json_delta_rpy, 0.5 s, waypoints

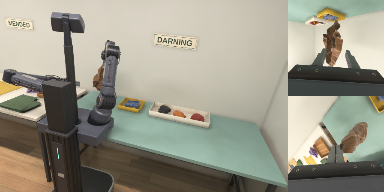R 515 49 436, 28 41 -87, -49 -71 -50, 2. L 395 247 253, 57 -80 -17, 82 58 0, 55. Base. Camera -981 -722 861, 89 22 -40, 27 -96 8

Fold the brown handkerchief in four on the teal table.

{"right": {"position": {"x": 0.0, "y": 0.0, "z": 0.1}, "grip": 0.03}, "left": {"position": {"x": 10.1, "y": 3.1, "z": 7.2}, "rotation": {"roll": -5.7, "pitch": 5.2, "yaw": 3.1}}, "base": {"forward": 0.0, "left": 0.1, "turn_left": 0.0}}
